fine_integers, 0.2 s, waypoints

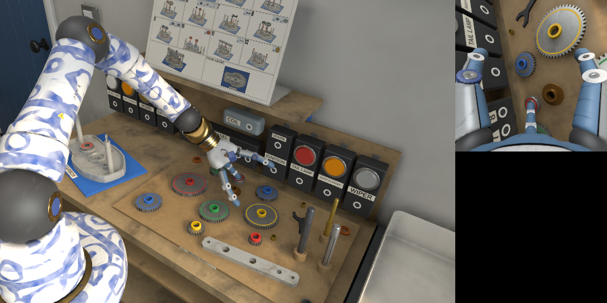R 603 -112 65, 28 -66 -70, -43 57 -71, 142, tips 0 -82 147, 71 41 146, -71 40 147. Base. Camera -122 -467 685, 72 43 -55, 54 -84 7
60268,-11188,6536,-7985,26978,-11778,14210,0,-8208,14662,7079,4095,14621,-7103,4020,14660,0,0,0

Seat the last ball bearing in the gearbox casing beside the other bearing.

58415,-9014,6541,-8005,26993,-11779,14210,0,-8220,14657,7072,4096,14627,-7106,4228,14659,5,-34,-9
